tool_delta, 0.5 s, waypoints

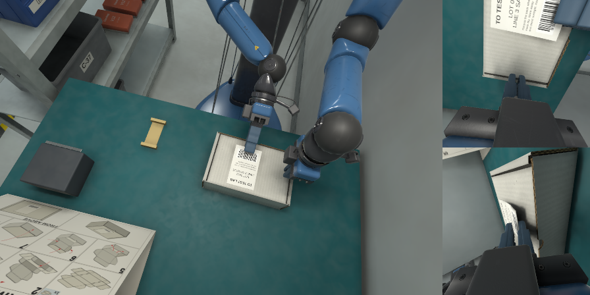R 138 588 247, -21 50 -84, 12 87 48, 11. L 237 561 169, 0 100 -3, 25 3 97, 5. Base. Camera 687, 9 92 38, 100 -10 0

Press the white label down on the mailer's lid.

R543497440500500500538 L554500502500500500502 B500500500
